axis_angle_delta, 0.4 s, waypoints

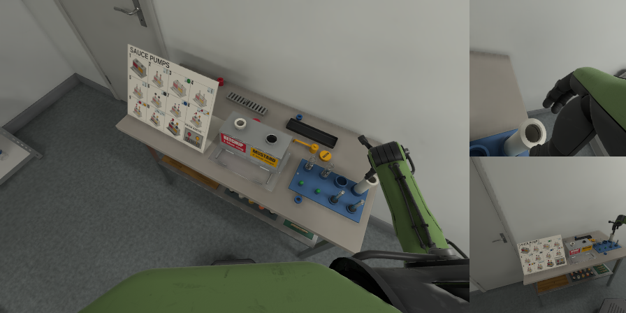R 429 -506 169, 0 -1 -100, 25 -97 1, 57, tips 15 11 125, 23 83 126, 6 83 126, -10 40 66. Base. Camera 117 -3 865, 50 -2 -87, -4 -100 0

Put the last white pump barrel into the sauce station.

position: 0.1 -0.2 -4.0; rotation: 0.07 -0.05 1.00 6.9; gripper: 5.7; thumb: 0.0 0.0 0.0; index: 0.0 0.0 0.0; middle: 0.0 0.0 0.0; ring: 0.0 0.0 0.0
base: 0.0 0.0 0.0
